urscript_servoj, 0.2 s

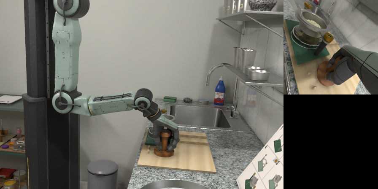R joints -38 -9 112 24 -74 -41, 338 318 953, 1 0 -100, 21 98 1, 17, tips 17 36 148, 28 71 149, 5 73 150, -16 67 146. Torso joints 833. Base. Camera 1224 -584 1466, -74 63 -22, 64 77 5
servoj([-0.6605, -0.1569, 1.9608, 0.4103, -1.2918, -0.7136])
rq_move(218)
set_thumb([0.017, 0.036, 0.148])
set_index([0.028, 0.071, 0.149])
set_middle([0.005, 0.073, 0.150])
set_ring([-0.016, 0.067, 0.146])
set_torso([0.833])
set_base([0.000, 0.000, 0.0000])

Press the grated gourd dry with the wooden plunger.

servoj([-0.6617, -0.1571, 1.9606, 0.4093, -1.2903, -0.7133])
rq_move(250)
set_thumb([0.019, 0.053, 0.144])
set_index([0.027, 0.061, 0.146])
set_middle([0.006, 0.066, 0.148])
set_base([0.000, 0.000, 0.0001])
